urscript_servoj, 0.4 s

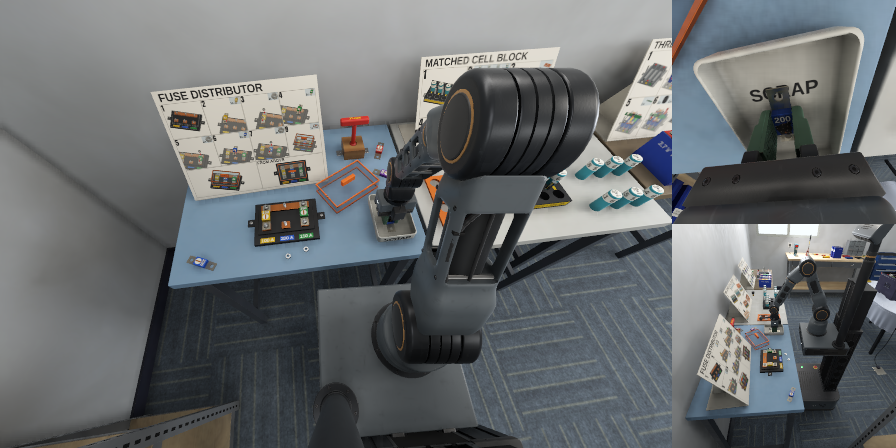R joints 4 18 133 0 29 -8, 382 -21 21, -1 0 -100, 7 -100 0, 22. Torso joints 498. Base. Head -4 60. Camera 6 162 649, 50 -3 -87, -7 -100 0
servoj([0.0640, 0.3215, 2.3266, 0.0015, 0.5002, -0.1353])
rq_move(196)
set_torso([0.498])
set_base([0.000, 0.000, 0.0000])
set_head([-0.0680, 1.0477])

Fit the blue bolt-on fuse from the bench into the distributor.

servoj([0.0641, 0.3239, 2.3274, 0.0021, 0.4967, -0.1351])
rq_move(152)
set_base([0.000, 0.000, 0.0004])
set_head([-0.0657, 1.0467])
